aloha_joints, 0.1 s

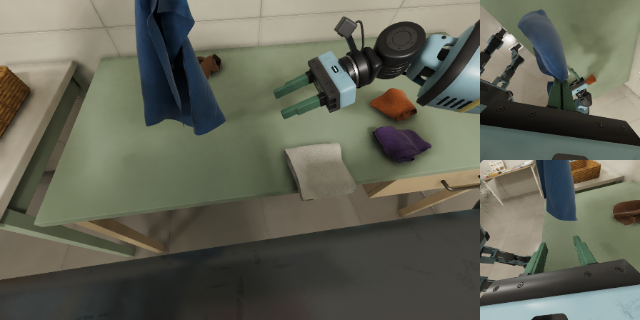R joints 113 60 -90 104 146 -50 -73, 496 -146 990, -2 90 -43, 100 2 1, 51. L joints 133 23 -63 83 109 -101 112, 504 54 1201, 3 -41 -91, 67 -67 33, 2. Torso joints 390. Base. Head -8 58. Camera 188 -10 1279, 52 -7 -85, -14 -99 0
[2.316, 0.405, -1.094, 1.444, 1.909, -1.754, 1.949, 0.02, 1.964, 1.049, -1.569, 1.816, 2.544, -0.869, -1.275, 0.46, 0.390, 0.000, 0.000, 0.000, -0.140, 1.014]

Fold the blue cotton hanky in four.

[2.325, 0.403, -1.109, 1.437, 1.912, -1.755, 2.068, 0.00, 1.963, 1.049, -1.569, 1.816, 2.545, -0.869, -1.275, 0.46, 0.390, 0.000, 0.000, 0.000, -0.139, 1.012]
